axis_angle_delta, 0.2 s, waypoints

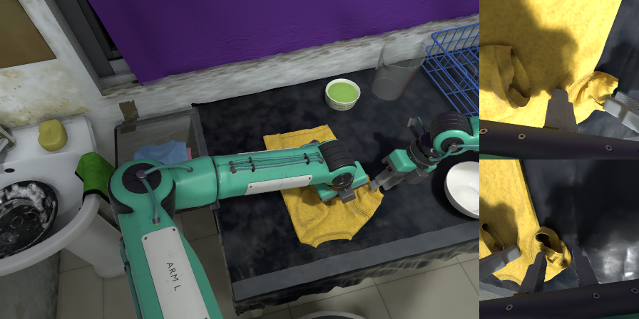R 488 -196 788, 1 43 -90, -4 -90 -43, 36. L 488 -99 780, 0 -34 -94, 3 -94 34, 0. Base. Camera 205 209 1536, 52 -9 -85, -25 -97 -6

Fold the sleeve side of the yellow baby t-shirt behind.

right position: 0.0 0.4 -0.6
left position: 0.0 -0.2 -0.6
base: 0.0 0.0 0.0
